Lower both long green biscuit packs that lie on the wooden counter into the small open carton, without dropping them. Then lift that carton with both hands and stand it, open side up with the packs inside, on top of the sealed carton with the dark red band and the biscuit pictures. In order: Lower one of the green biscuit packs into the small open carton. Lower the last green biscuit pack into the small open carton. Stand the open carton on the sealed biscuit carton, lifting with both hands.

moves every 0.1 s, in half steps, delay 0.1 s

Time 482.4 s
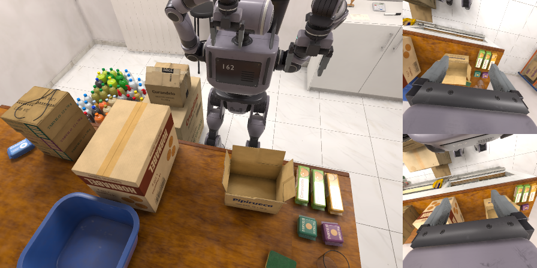C552 R515624455501600500596499473094e465603495 L575624408500600500596500473094e609603461

hold
R500494500 L500494500
R500480500e502482499 L500480500e500482500
R500464500e500464500 L500464500e500464500
R500456500e498454501 L500456500e500454500
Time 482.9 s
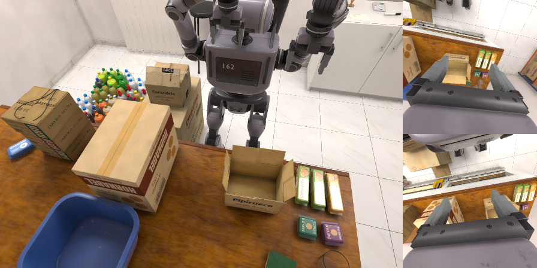C552 R515622455501600500596499473094e466602495 L576622408500600500596500473094e609602461

R500458500e498456501 L500460500e503456501
R500470500e496466501 L500472500e503464501
L500486500e503482501
hold
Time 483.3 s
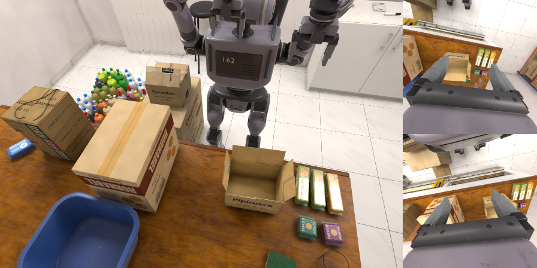C552 R515614455501600500596499473094e465593495 L575614408500600500596500473094e609593461

hold
hold
L500500500
R501502497500502500470 L501502497500496500460
R503512486499508496500 L505512492500484500460e508506493
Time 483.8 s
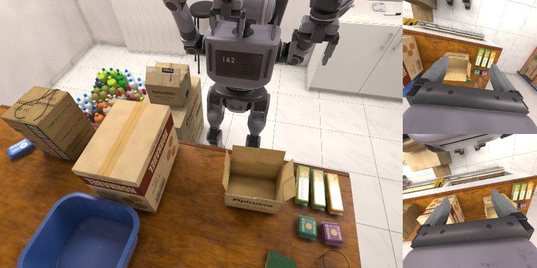C552 R515614455501600500596499473094e465593495 L575613408500600500596500473094e609593461

R507526472500514494500 L510522481500468500460e518510485
R512538457498522490500 L517536470500448500500e527516475
R514548448498530488500 L520546463500432500487e533524468
R517554442497534486500 L524554457500418500500e536532461
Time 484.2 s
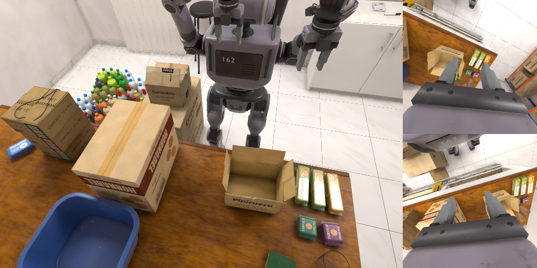C552 R517620449506600499592494461064e464594493 L578619403500600500600500502054e613595458

R516554441499534485500 L527558452500412500500e537538456
R515554439496532484500 L528562451500408500500e536542454
R515556439496534484500 L526564450500406500500e531542458
R515556439497534486500 L525566452500406500500e528542462
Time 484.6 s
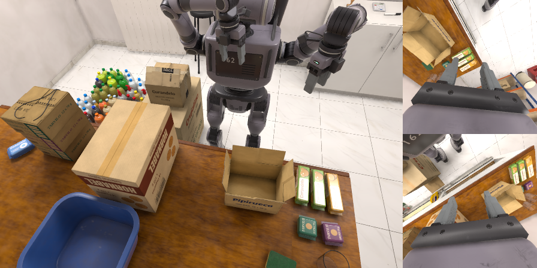C552 R520630438515599496580486442064e463597488 L583630395500600500583500555052e620603449

R515556439497534486500 L523568453500408500500e521534471
R515554439496534484500 L523572453500408500500e518534474
R515554439496534484500 L520574452498406501500e515536473
R515554439497534486500 L517578453498408501500e513538472
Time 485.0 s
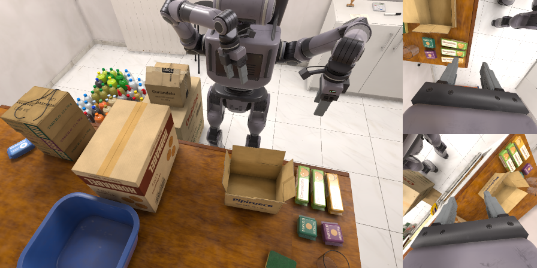C552 R524642425523597489561477424064e462600483 L588645385500600501530499595052e625610442

R515556439497534486500 L517580453500408500500e512542470
R515554439496534484500 L515582454500408500500e511548466
R515556439498534484500 L513586455500406500500e507548467
R515554439499534485500 L513586455500408500500e504550471
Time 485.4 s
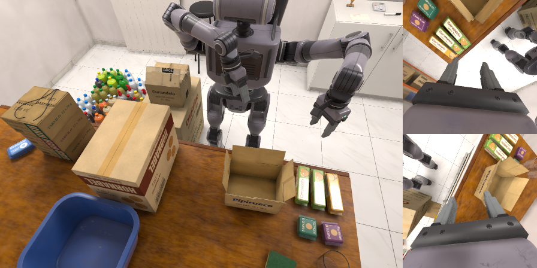C552 R527655410531593480534470411064e464604477 L592664373500600500456500590052e628620435

R513554437497534486500 L513588455498410501500e499548470
R513554437497534486500 L510592458498420501500e498550473
R513554439496534484500 L507598461500432500500e495552474
R513554439496532484500 L503604467500452500500e490548474
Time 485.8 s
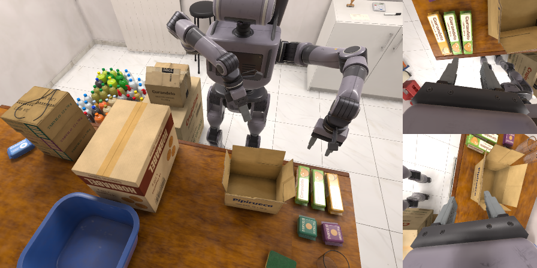C552 R530667397534589471507467406064e468609471 L595683364500600500412500547052e628630429

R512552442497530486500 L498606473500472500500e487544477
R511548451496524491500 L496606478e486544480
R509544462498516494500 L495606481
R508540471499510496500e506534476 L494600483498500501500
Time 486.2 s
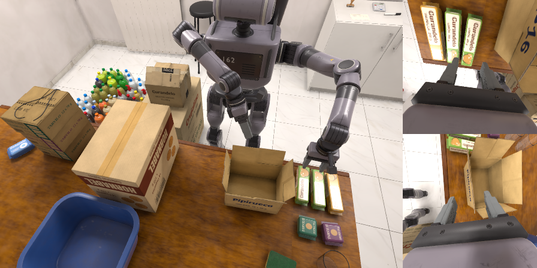C552 R533678385535586463485466407064e473616465 L595706359500600501405500530052e625640424

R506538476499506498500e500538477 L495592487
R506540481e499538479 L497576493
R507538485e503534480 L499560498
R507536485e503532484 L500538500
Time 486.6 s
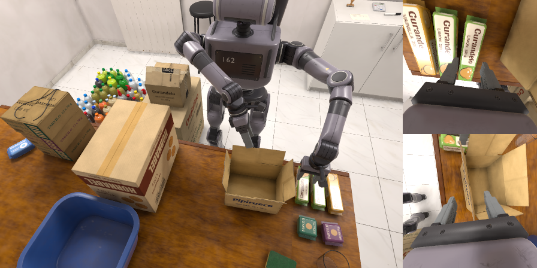C552 R535686381535585462482466408064e475624460 L594724356500600500405500530052e622650420

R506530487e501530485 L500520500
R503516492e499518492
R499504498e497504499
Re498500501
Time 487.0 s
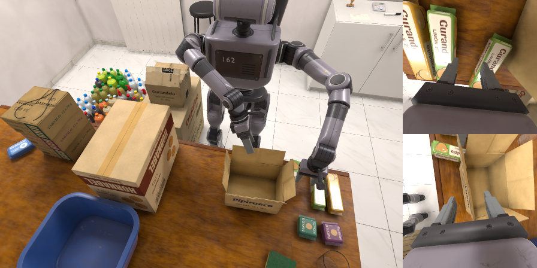C552 R536691378535585462482466408064e475629456 L594728356500600500405500530052e621652420

L500500500
L497498503
L490488519500506500500
L481480535500510500500e528486511
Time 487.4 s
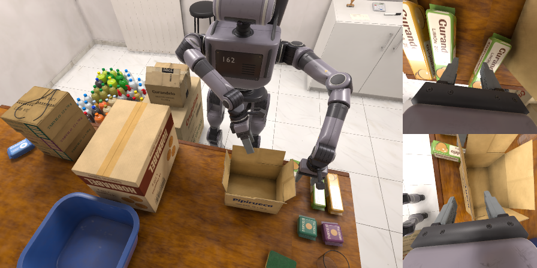C552 R536691378535585462482466408064e475629456 L594728357500600500405500530052e621652420

L475484548500512500500e533488513
L472494551500514500500
L473506548500512500500
L478514538502508499500
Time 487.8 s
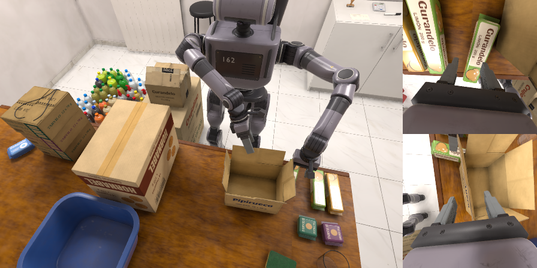C552 R536691379535585462482466408064e475630457 L588726367500600499408500540052e627649423

L489514521502504499500
L497512508
hold
hold
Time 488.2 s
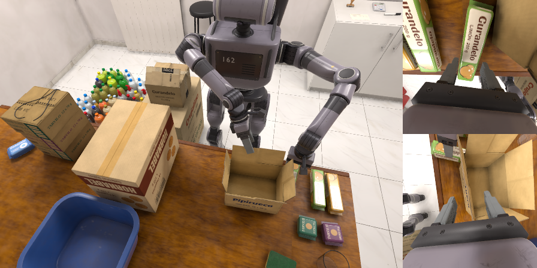C552 R536691379535585462482466408064e475630457 L586728371500600500409500542052e628649423

hold
R500502500 L500500500
R499506498 L500504500500502500500
R499510498 L500508500
R500512496 L501508502500504500500
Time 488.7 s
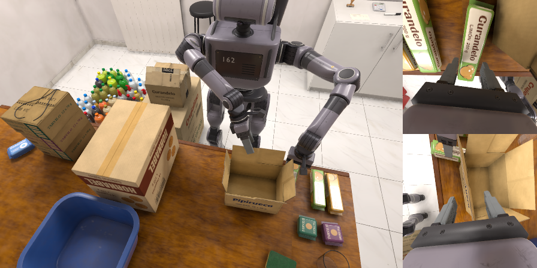C552 R536692378535585462482466408064e475630456 L586729371500600500409500543052e628649423

R500512496500502500500 L501508502
R499510496 L501508502
R499510496 L500508500
R499510496 L500508500
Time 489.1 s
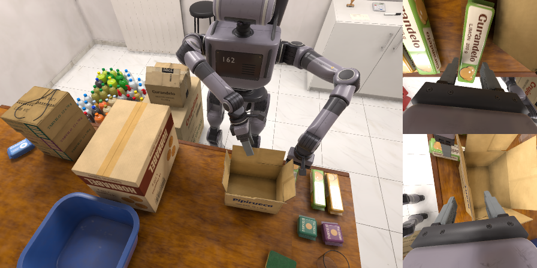C552 R536694378535585461481466408064e475631456 L586730371500600500410500544052e628650423

R499512498 L500510500
R499512498 L500510500
R499512498 L500508500
R499510496 L500508500
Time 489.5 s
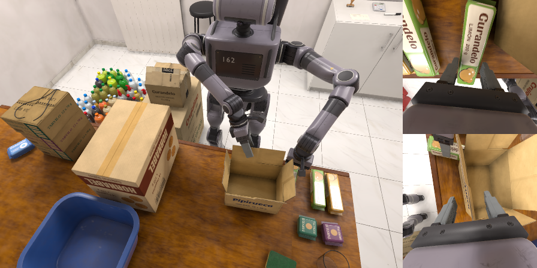C552 R536697377535585461481466408064e475633455 L586732371500600500410500544052e628651423

R499512496 L500508500
R500512496 L500508500
R500512496e495514498 L500508500
R499510498e493514494 L500508500
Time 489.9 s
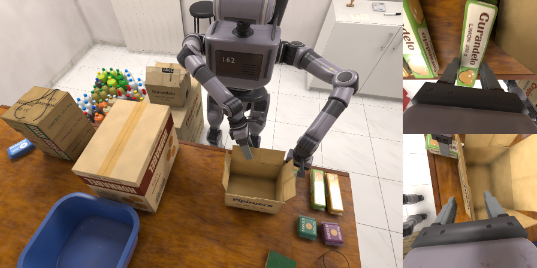C552 R535699376535585461481466408064e476635454 L586734371500600500410500544052e628652423

R497510497 L500508500
R499512496 L500508500
R500512496 L502510499
R501512497 L500508500
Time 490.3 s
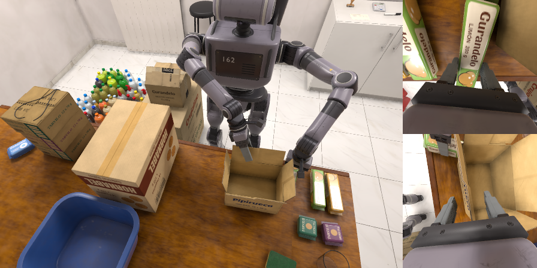C552 R535701376535585461481466408064e475637453 L586735371500600500410500544052e628653422

R499512498 L500508500
R499508498
hold
R500500500
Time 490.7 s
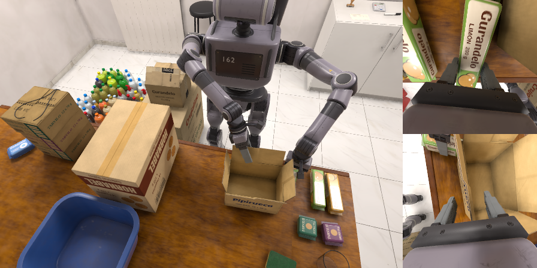C552 R535704375535585461481466408064e475639453 L586737371500600500410500544052e627653422

L500500500
R500500500500500500460 L500500500500500500487
R500500500500500500460
R500500500500500500460
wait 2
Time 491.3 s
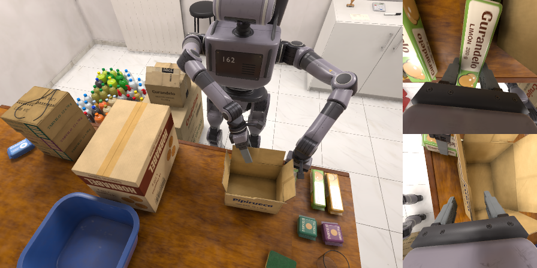C552 R535704375535585461481466408062e475639453 L586737371500600500410500544048e627653422

R500500500500500500460
R500500500500500500476
hold
hold
